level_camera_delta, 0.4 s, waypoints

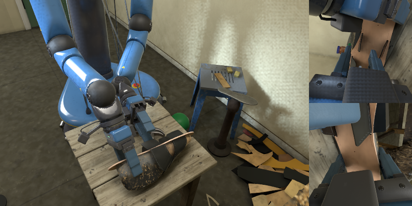R -53 565 359, 36 79 -50, 45 -62 -64, 73. L -5 527 453, 46 12 -88, -13 99 7, 40. Camera 1052, 2 66 75, 100 -3 0

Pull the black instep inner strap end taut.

R500500500500500499490 L513502472501499499488
